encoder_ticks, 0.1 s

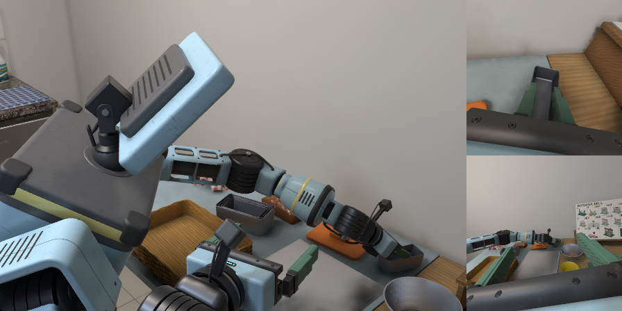R joints 49 61 27 134 -68 59 -7, 395 -263 426, 56 83 -7, 83 -56 6, 110. L joints 106 18 -95 52 -149 51 78, 808 236 49, 77 24 -59, 29 -96 -1, 27. Torso joints 387. Base. Camera 327 -813 809, 2 91 -41, 100 -2 0
2610,2736,2357,3575,1272,2716,1965,110,3255,2258,972,2638,354,2629,2931,27,387,0,0,2048

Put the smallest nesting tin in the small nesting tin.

2610,2736,2357,3576,1272,2716,1966,110,3267,2266,976,2656,362,2645,2923,32,387,0,0,2048
